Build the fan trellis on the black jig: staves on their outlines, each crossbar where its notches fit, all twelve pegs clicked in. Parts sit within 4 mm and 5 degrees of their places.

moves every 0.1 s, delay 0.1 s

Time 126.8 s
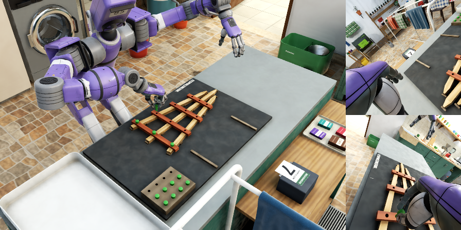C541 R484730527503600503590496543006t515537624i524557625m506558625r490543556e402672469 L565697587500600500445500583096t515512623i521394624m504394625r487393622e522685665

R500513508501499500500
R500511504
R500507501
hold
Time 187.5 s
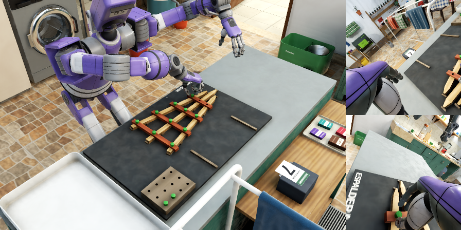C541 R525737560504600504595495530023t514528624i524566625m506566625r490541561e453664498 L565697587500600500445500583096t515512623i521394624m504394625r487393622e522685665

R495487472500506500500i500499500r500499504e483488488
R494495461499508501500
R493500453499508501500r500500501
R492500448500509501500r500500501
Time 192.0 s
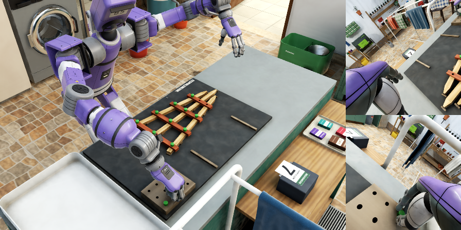C541 R505741420500600500583500445009t515532625i524555626m506558625r490540566e422682472 L565697588500600500445500583096t515512623i521394624m504394625r487393622e522685665

Rt503521492i498491496m499492497
Rt502516495i498492497m499493497r500500497
R500496500r500500497
R500488500
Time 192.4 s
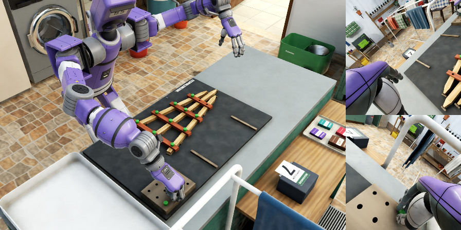C541 R505742420500600500583500445005t515536624i524555625m506558625r490540562e422681472 L565697587500600500445500583096t515512623i521394624m504394625r487393622e522685665

R500479501r500500497
R501473505500498500500
R504476516500495500500t501516494i498491496m500492496r500501497
R507484530500492500500r500501497
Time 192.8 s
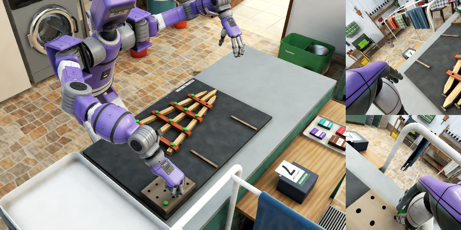C541 R505733421500600500584500446005t515536624i524555625m506558625r490541559e420677472 L565697587500600500445500583096t515512623i521394624m504394625r487393622e522685665

R510493543500491500500e486483500
R512498550500491499500t502517493r500501498e489484500
R512500553500490499500e493486501
R512501553500490500500
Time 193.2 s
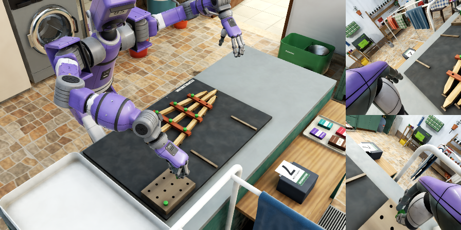C541 R509730440501600499591499458005t515536623i524554625m506558625r490542556e415670472 L565697587500600500445500583096t515512623i521394624m504394625r487393622e522684665

R512500554501490500500
R513500554501490500500
R513500555501489499500e506491504
R513500555500489499500e510489506
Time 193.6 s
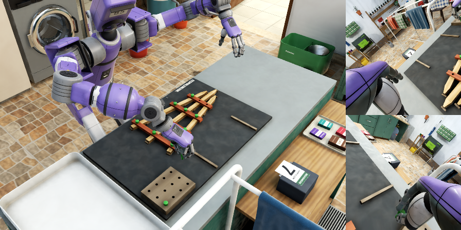C541 R514730463502600500596498472004t515537623i524554625m506558625r490542556e417666473 L565697587500600500445500583096t515512623i521394624m504394625r487393622e522684665

R512500555500490500500t501516494m500490495r500501500
R512501553501490500500
R513500555501490499500
R512501553501490500500e520493510
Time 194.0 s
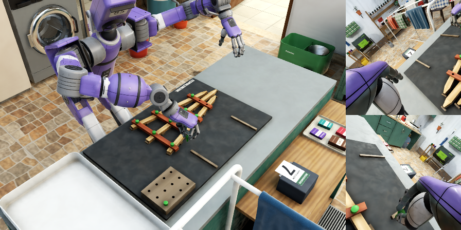C541 R519730486503600500599498487004t515537623i524554624m506558625r490543556e423663476 L565697587500600500445500583096t515512623i521394624m504394625r487393622e522685665

R512500553501490500500e521491512
R513500554501489499500
R513500554500489499500
R512500551500491499500
